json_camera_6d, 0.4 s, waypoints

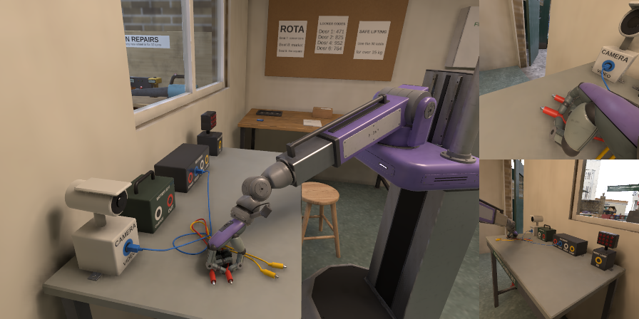R -31 286 682, 12 99 -7, -95 10 -31, 0, tips 18 36 103, 19 57 103, 6 35 84, -9 31 76, -18 31 68. Base. Camera 514, 3 -93 -37
{"arm": {"position": [-0.031, 0.286, 0.682], "rotation": [0.296, -0.104, -0.950, -0.947, 0.097, -0.306], "gripper": 0.000, "thumb": [0.018, 0.036, 0.103], "index": [0.019, 0.057, 0.103], "middle": [0.006, 0.035, 0.084], "ring": [-0.009, 0.031, 0.076], "little": [-0.018, 0.031, 0.068]}, "base": [0.000, 0.000, 0.000]}

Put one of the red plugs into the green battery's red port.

{"arm": {"position": [-0.035, 0.259, 0.681], "rotation": [0.303, -0.107, -0.947, -0.945, 0.099, -0.313], "gripper": 0.000, "thumb": [0.018, 0.039, 0.102], "index": [0.020, 0.054, 0.102], "middle": [0.006, 0.033, 0.080], "ring": [-0.009, 0.029, 0.070], "little": [-0.017, 0.030, 0.064]}, "base": [0.000, 0.000, 0.000]}
